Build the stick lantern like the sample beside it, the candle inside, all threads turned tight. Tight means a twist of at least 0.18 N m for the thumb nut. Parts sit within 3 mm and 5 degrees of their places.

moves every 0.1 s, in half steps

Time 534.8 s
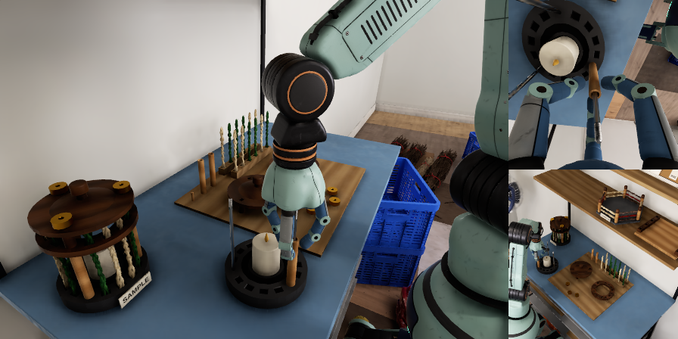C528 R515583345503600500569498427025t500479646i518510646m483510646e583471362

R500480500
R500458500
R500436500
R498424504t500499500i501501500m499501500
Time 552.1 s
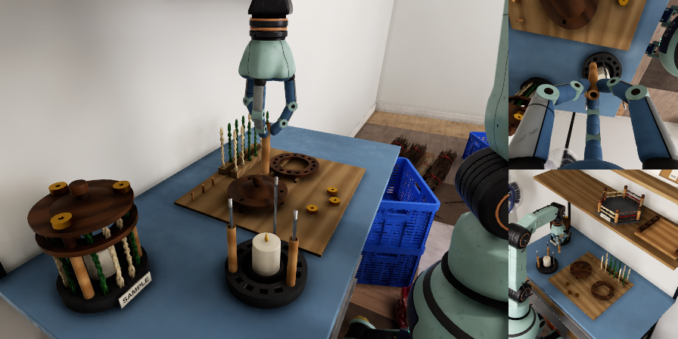C528 R506545378499600501567501426010t500487646i511507646m489506646e591470361

R525468455
R515480472498498498500
R508492486
hold
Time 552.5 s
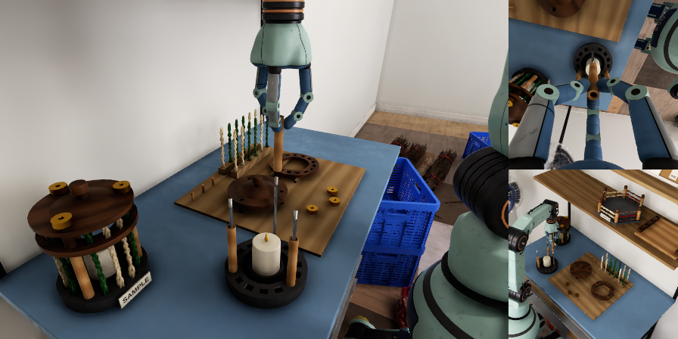C528 R510540371499600500568501427010t500487646i511507646m489506646e596469361

hold
hold
R498510500
R498520500
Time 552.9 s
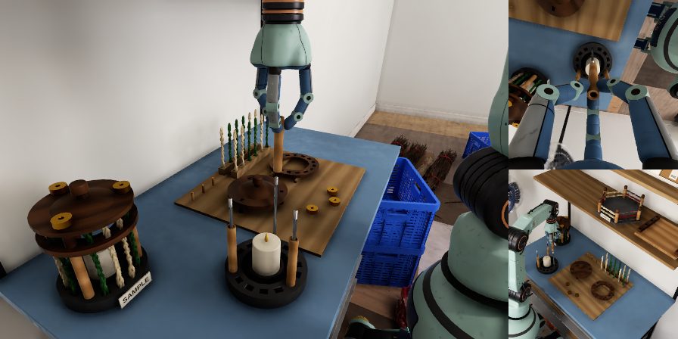C528 R510541371500600500568500427010t500487646i511507646m489506646e596469361

R498522500
R500522500
R500530500t500509496i487491492m514494493
R500540500
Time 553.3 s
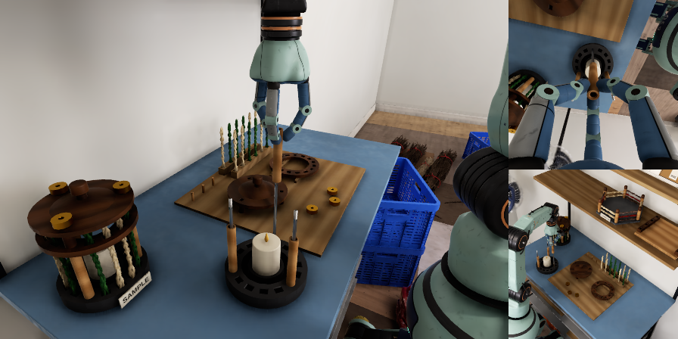C528 R510547371500600500568500427010t500486646i511507646m489506646e595469361

R500554500
R500568500
R500574500
R500574500
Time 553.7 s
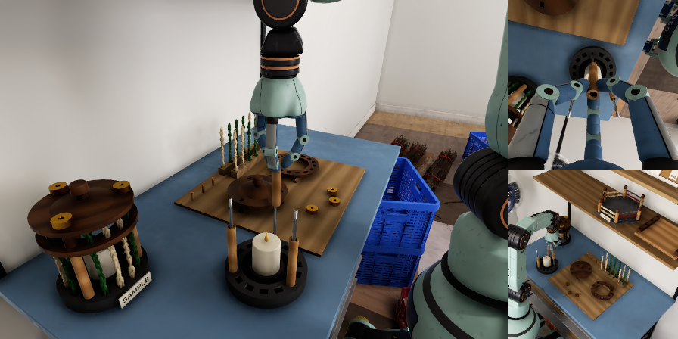C528 R510561371500600500568500427010t500486646i512506646m490506646e591470361

R500576500502500502500
R500574500
R500566500
R498552502
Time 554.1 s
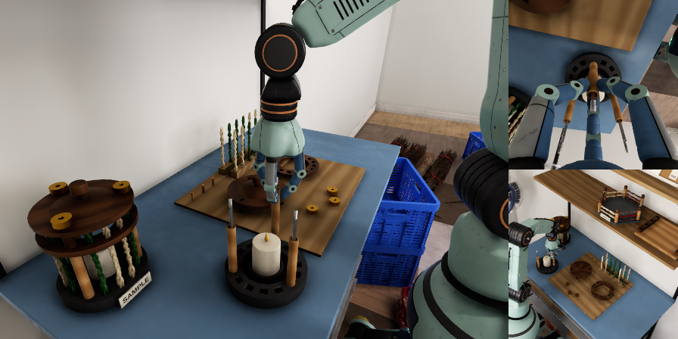C528 R510577371499600501568501427010t500486646i512506646m490506646e585471362

R500538502
R500524500
R500512500i486492492m513492492
hold
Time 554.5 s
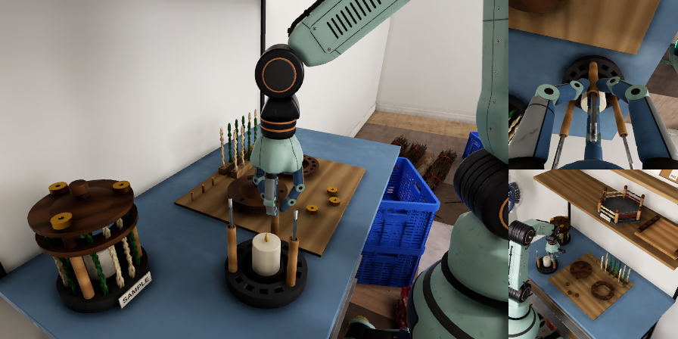C528 R509583371499600501568501427010t500486646i512506646m490506646e581471363

hold
Rt500507496i489494494m510495494
Rt500503499i496498498m504498498
Rt500499500i501500500m499501500
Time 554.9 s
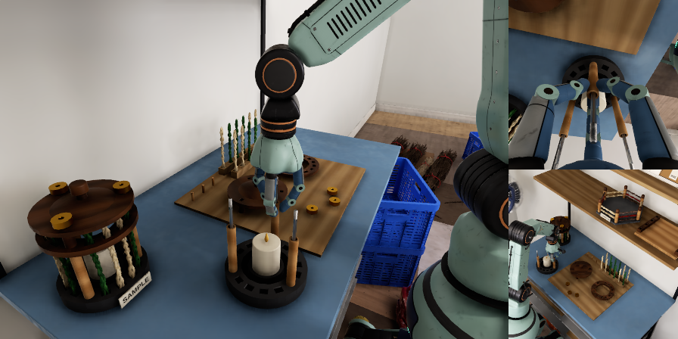C528 R510583371499600501568501427011t500486646i512507646m489506646e581471363

Rt500497500i503501500m498502500
Rt500495500i504502500m496502500
Rt500494500i506503500m493504500
Rt500496500i504503500m495503500
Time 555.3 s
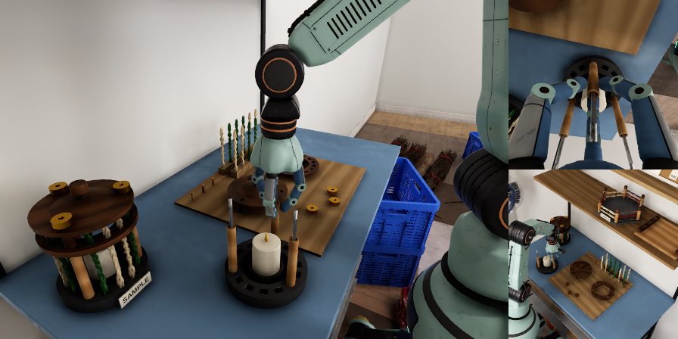C528 R509583371499600501568501427021t500481647i516509646m485509646e581471363

hold
R500498500i501501501
R500482500
R500460500
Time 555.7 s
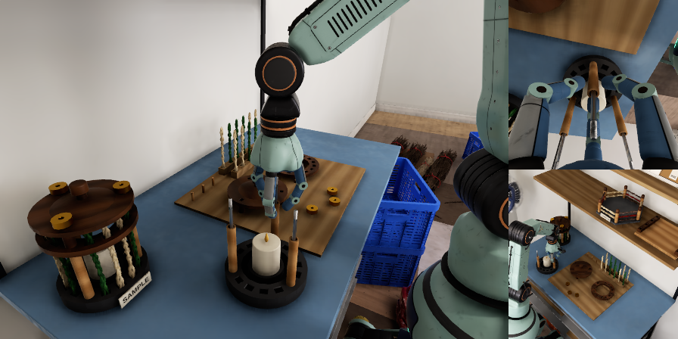C528 R509581371499600501568501427027t500479647i519511647m482511646e582471362

R500438500
R502424500t500494500i505503500m494503500
R500428500t500482500i515509500m484509500
R500442502t500472500i525514500m475514500
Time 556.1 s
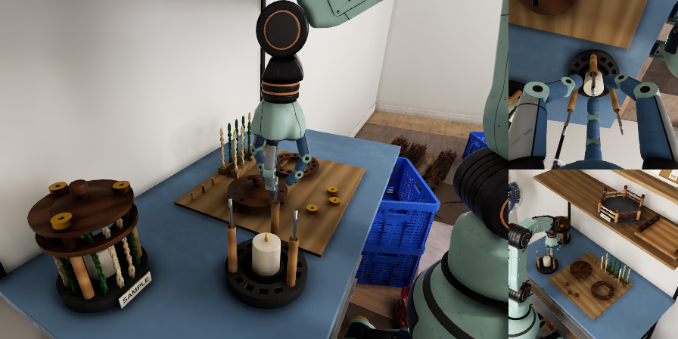C528 R510566371499600501568501427040t500471647i524514647m476514647e590470361

R502462516500506498500t500466500i531518500m469518500
R507478532500514498500t500464500i533519499m467519500
R510486554500524500500t500465497i533519496m467519496
R514490574500532500500t500466490i533519488m467519488
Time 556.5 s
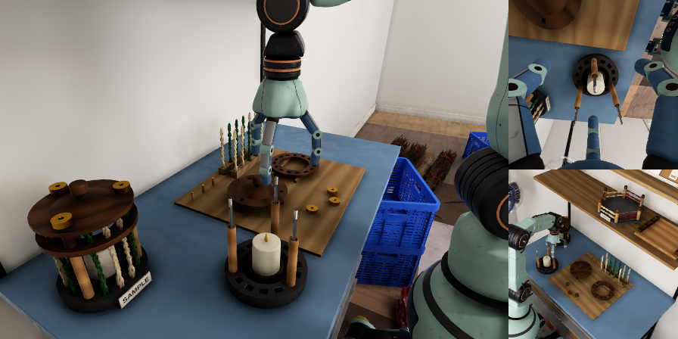C528 R511560378499600500560501420131t500426647i563537647m437536647e592470360

R519506587500538500500t500474488i524514487m476514487
R519524591500540500500t500484490
R519536593500542500500t500493495
R519540593502540500500
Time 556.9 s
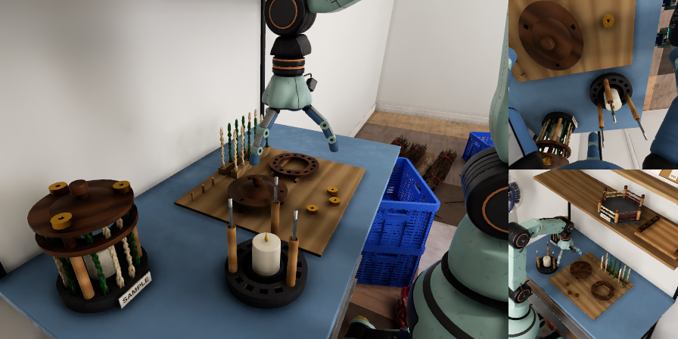C528 R515564398499600499533500406142t500399635i587550635m414550635e587470360

R519542589502540500500
R519544589502540500500
R519546591502540498500
R519546591502540498500
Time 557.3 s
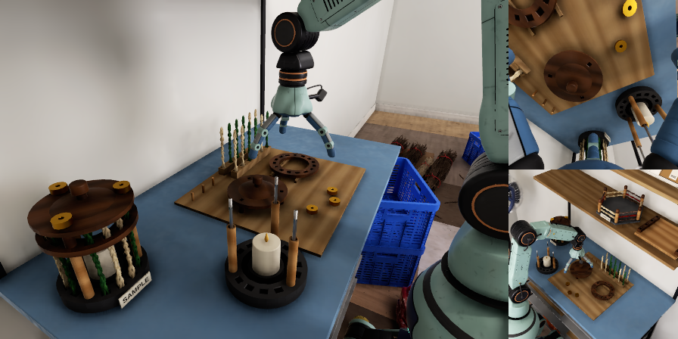C528 R520573418499600500504500400142t500399634i587550634m413550634e579472367

R517544592502540500500
R517544590502540500500
R519544591502540500500
R519544589502540500500
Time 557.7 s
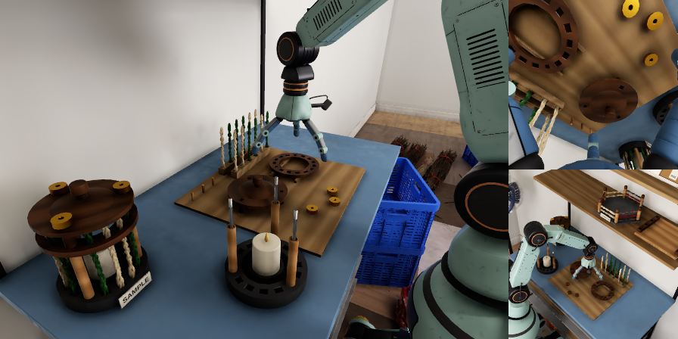C528 R524582438499600500473499404142t500399634i587550634m413550634e571477378

R517544592502540500500
R517542590502538500500
R516538582502536500500
R516534572502532500500
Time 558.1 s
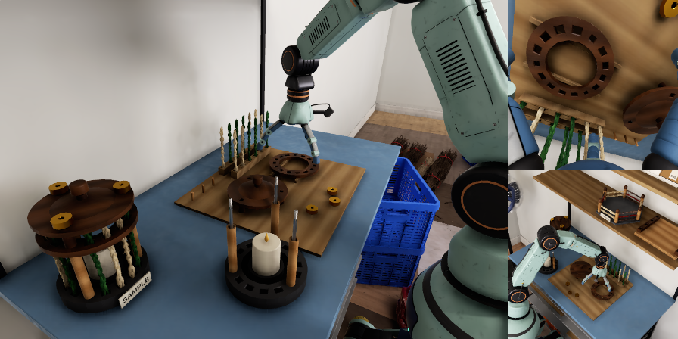C528 R528591457499600500446500416142t500399634i587550634m413550634e566485392

R512528550502522500500
R505522528502512500500
R502512512
hold
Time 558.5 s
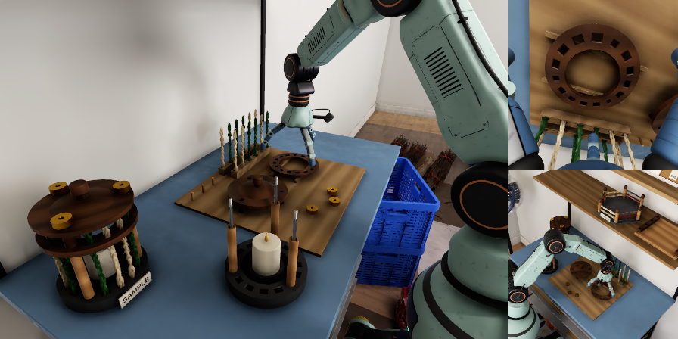C528 R530596465499600501437500422142t500399634i587550634m413550634e564489398

R500500500500500500500
hold
hold
R498514498t500507505i496497504m505497504
R498528498
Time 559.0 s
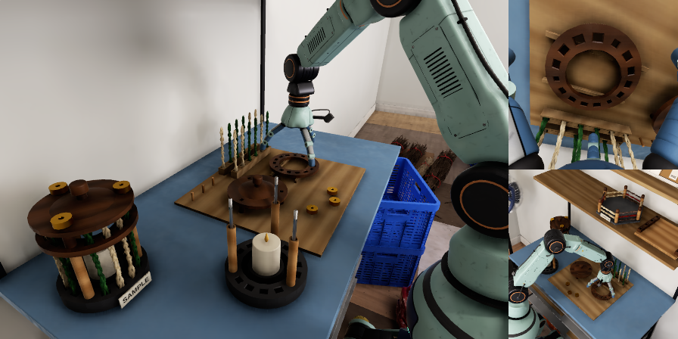C528 R530597465499600501437500422142t500401635i587550635m414550635e564489399

R498534500
R498532502i496498503m503499502
R500530500t500506503i490495506m509495505
R500524500t500502501i495498503m502499502
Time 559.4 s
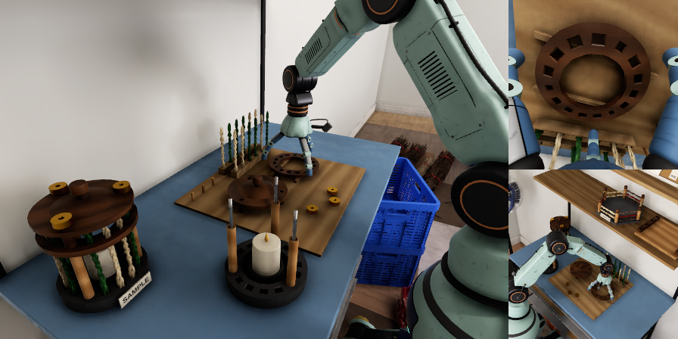C528 R530604465499600500437500422142t500407640i580546640m420547639e562492402

R500514500t500506503i490495505m508495504
Rt500497499i504502498m497502499
Rm496502498
Rt500503502i499499502m500500501
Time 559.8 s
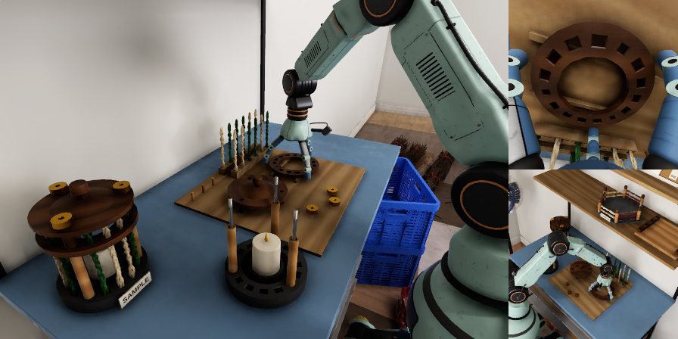C528 R530606465499600501437500422142t500407640i579546641m421546641e562492402

Rt500513506i490494505m509494506
Rt500513506i488493505m510494506
Rt500509503i496498502m509495504
Rt500500501i495497503m504498502
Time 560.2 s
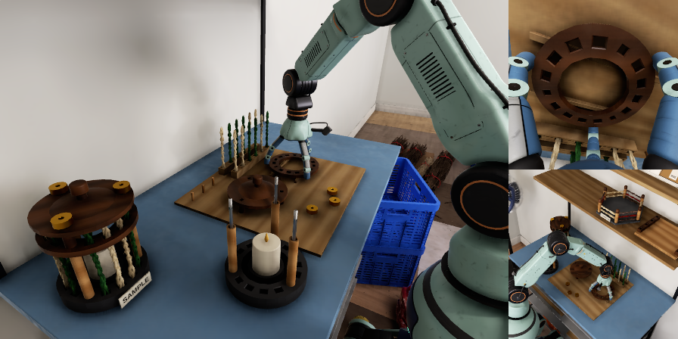C528 R530606465499600501437500422142t500416645i574543644m427543644e562492402

Rt500506502i486491506m512493505
Rt500512504i477486507m519488506
R500502500i479488506m519489506
Rt500513504
Ri481489506m518491506
hold
R500498500
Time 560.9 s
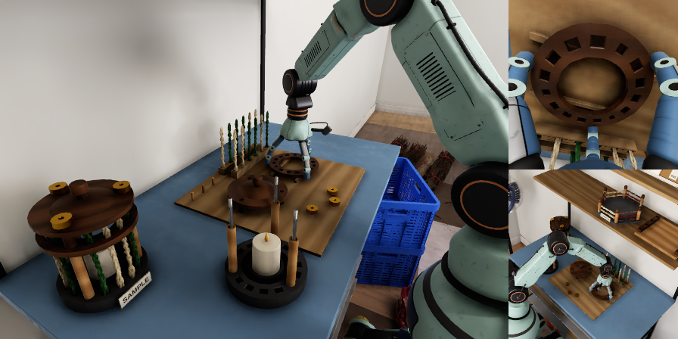C528 R530606465499600501437500422142t500415645i572541645m427541645e562492402

R500482498
R500464492
R495450476500502500500
R491444456
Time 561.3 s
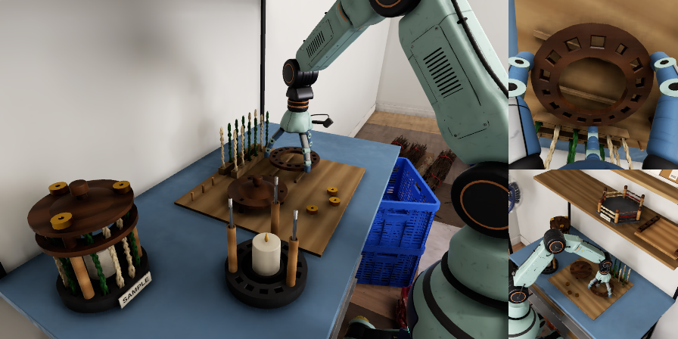C528 R529598461499600501437500423142t500415645i572541645m427541645e564489398

R486446434500502500500
R482450421500504500500
R481452415
R481450411498504500500i481488506
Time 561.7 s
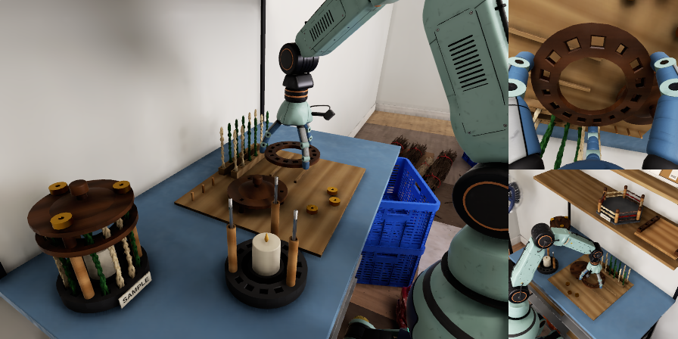C528 R525587444499600501435500424142t500416645i572541645m427541645e568480384

R481450411498504500500
R481450411498504500500
R481452413
R481450413498502500500
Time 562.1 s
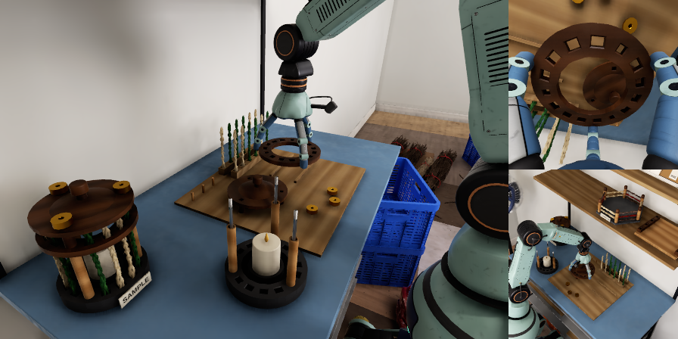C528 R521576424499600501433500426142t500415645i572541645m427541645e575474371

R481450413498504500500
R479450411498504500500
R479450411498504500500
R479454409
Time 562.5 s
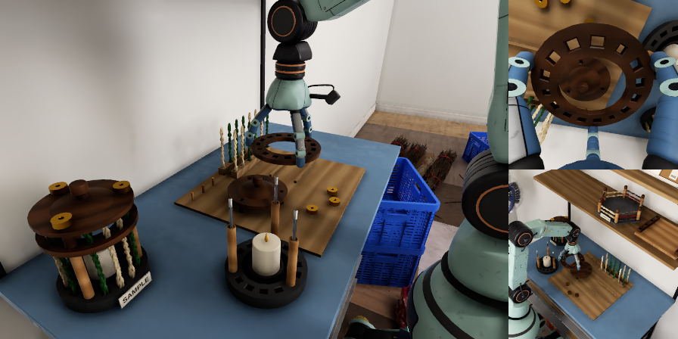C528 R516565405499600501431500428142t500415645i572541645m427541645e584471362

R479460407498504500500t500514504i482487506m517490505
R479468405
R479480403498504500500
R477488401498504500500
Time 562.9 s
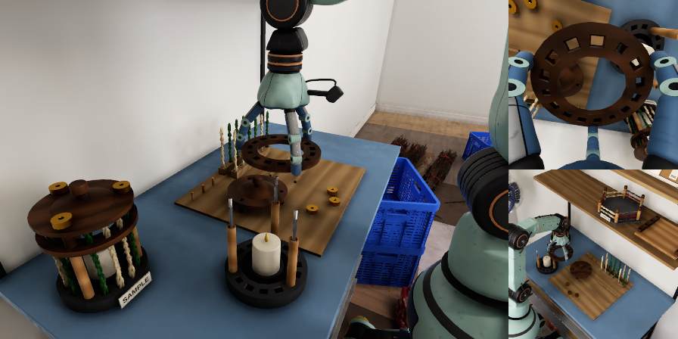C528 R511559383498600501428500430142t500415644i573540645m428541645e591470360

R477498399498504500500
R477506401
R479508407498502500500
R482508419498504500500
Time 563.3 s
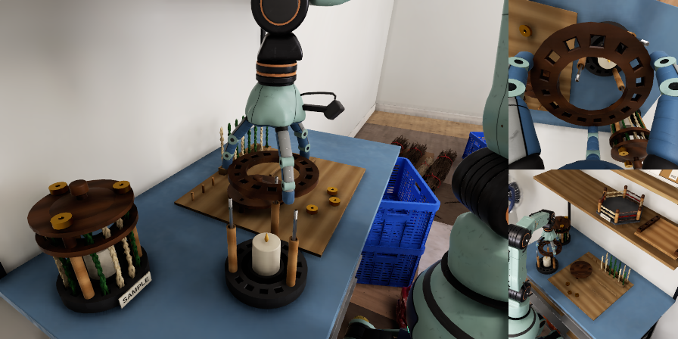C528 R507560363499600501427500432142t500415644i573540645m428541645e590470362

R486510440
R491508464
R496504484
R498502494
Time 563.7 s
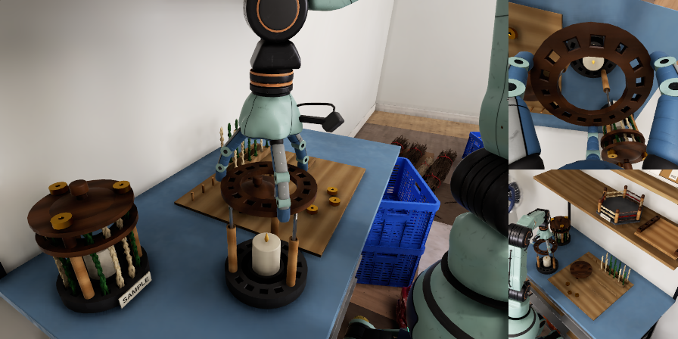C528 R505561356498600501426499433142t500415644i573540645m428541645e588470362

R498500498498500500500
R500500500
R500502502t501515505m516490506
R498510500
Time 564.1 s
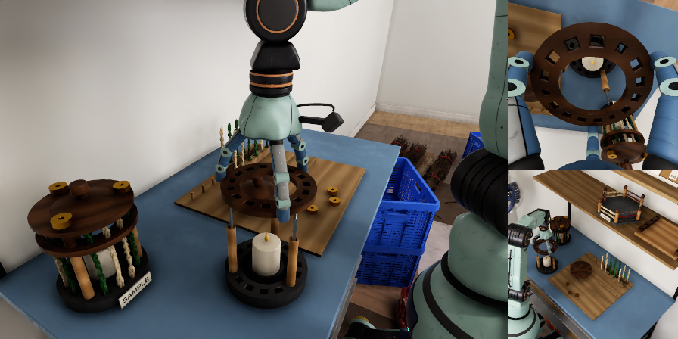C528 R505562356498600500426499433142t500415644i573540645m427541645e588470362

R498518500498502502500
R498520500
R500520500
R500526500
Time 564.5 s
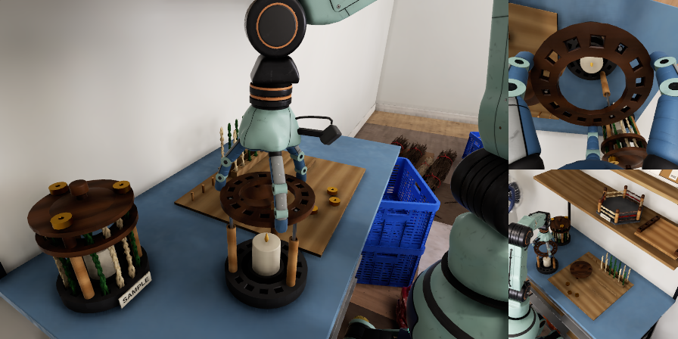C528 R505567356498600499426498433142t500415644i573540645m427541645e586470362

R500532500t501515505i482488506m515489505
R500542500
R500548500
R500538500
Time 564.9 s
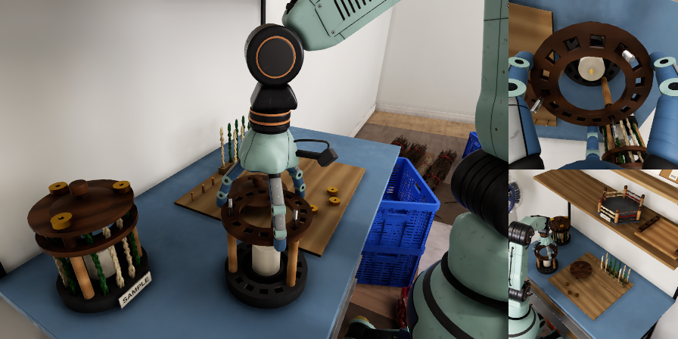C528 R505576356498600499426498433142t500415645i572540645m427540645e582471362

R500528500
R500512500
hold
R500502500
hold
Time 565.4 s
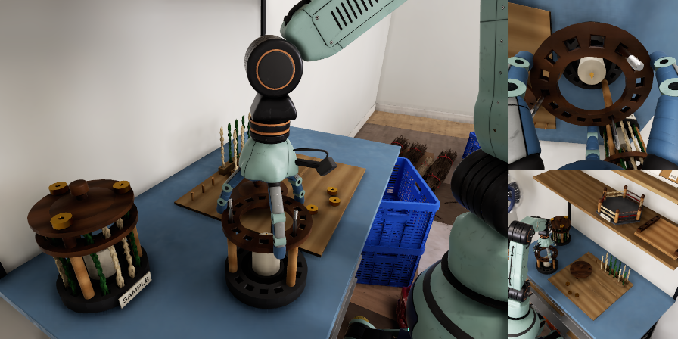C528 R505578356498600500426498433142t500415644i572540645m427540645e580471362

R500502500500500500500t501512504i487491505m512493504
Rt500504502i496497502m504498502
Rt500499500i501500500m499500500
Rt500497498i502501499m497501499
Rt500496497i504502498m496502498
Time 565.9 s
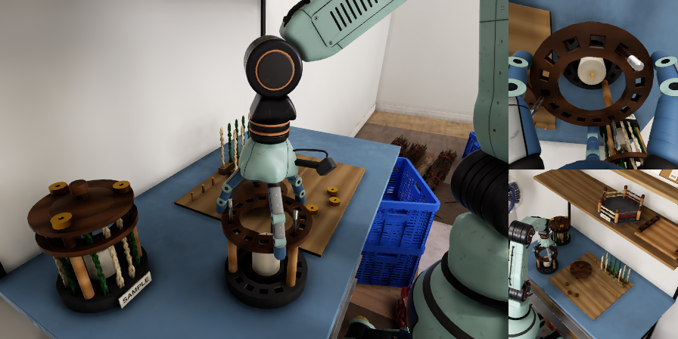C528 R505578356498600500426498433142t500412644i574541645m425542644e580471362

Rt500491493i509506493m491506493
Rt500494496i507505495m494505495
Rt500498499i503503497m497503497
Rm500501500
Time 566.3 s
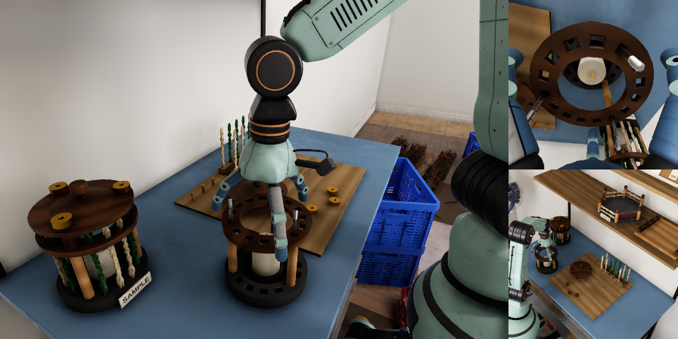C528 R505578356498600499426498433142t500405639i581546640m419546639e580471362

hold
R500496500t500501501
R500482502
R498468506t500506504i496498503m506497504
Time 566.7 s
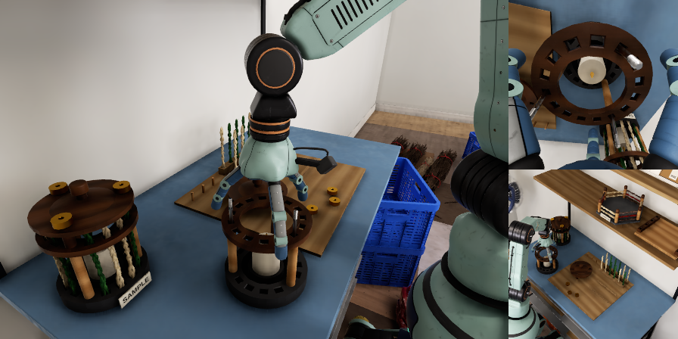C528 R505577356498600499426498433142t500407640i581546640m419547640e581471362

R495470520500498500500t500512507i490495507m512493507
R489480538500496500500t500512506i490495506
R484488563500496500500t500509503i490494504m510494503
R479492583500494500500t500506501i490494502m510494501
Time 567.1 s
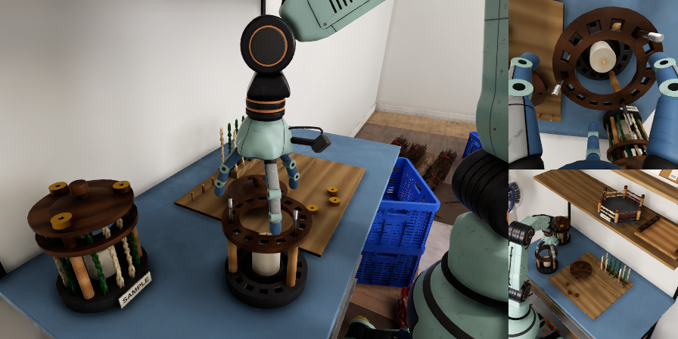C528 R503572364498600499427498432142t500420647i570541646m431540646e582471362

R477494595502494500500t500504500i488493501m511494500
R477494601502494500500t500504500i490494500m511494500
R479494601502494500500t500508500i491495500m510494500
R481492603502492500500t500510500i491495500m511494500
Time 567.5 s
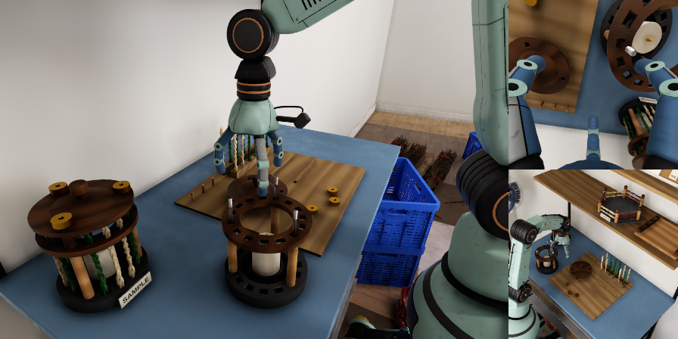C528 R498570386498600499431498428119t500427647i557533647m445532646e576473365

R487494600502492500500t500509500i490494500m511494500
R491496602502494500500t500508500i490495500m511494500
R497496604502494500500t500508499i490494499m510494500
R503496606502492500500t500509500i490494500m510494500
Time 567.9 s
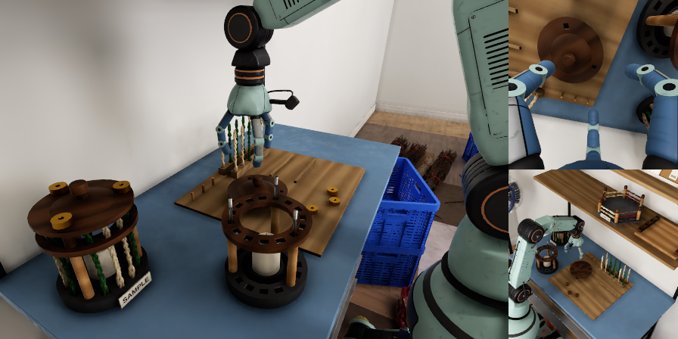C528 R496569409498600499435498424092t500439647i545526647m458525647e569476370

R509496602502492500500t500509500i490494500m510494500
R511496602502494500500t500510500i490494500m510494500
R515496602502494500500t500510500i490494500m510494500
R515498604502494500500t500511500i489494500m510494500
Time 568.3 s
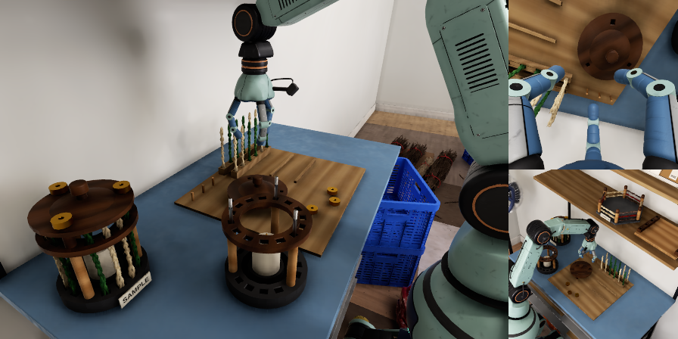C528 R499568432498600500439499421065t500451647i533519647m470518647e564480379

R515498602502494500500t500512500i489494500m510494500
R515498604502492500500t500512500i489494500m510494500
R515496602502492500500t500512500i491494500m505497500
R517496600502494498500t500513500i495497500m504497500
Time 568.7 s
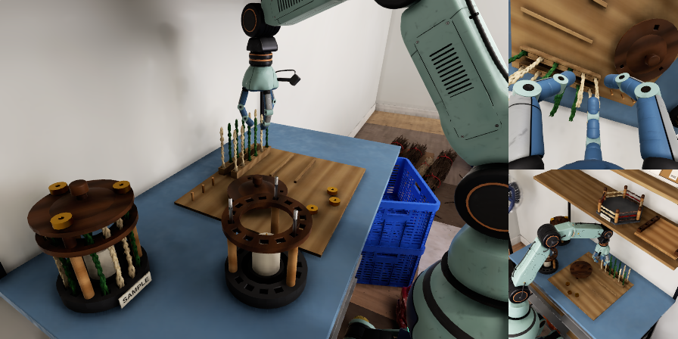C528 R503567454499600500444499417037t500467647i520512647m481511647e560487391

R517498602502494498500t500513500i497498500
R515498602502494500500t500502499i496498499m504498499
R515498604502492500500t500505498i490494496m510495496
R515498602502492500500t500504499i496498499m504498499
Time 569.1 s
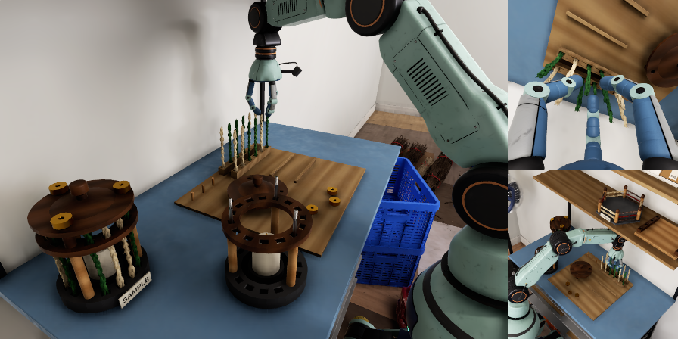C528 R507566477500600500448500415023t500476646i515508646m485508646e556499406

R513498592502494500500t500510497i492496496m508496496
R512498582500496500500t500513495i488493493m512493493
R510502558500496500500t500499501i506503502m494503502
R505506534
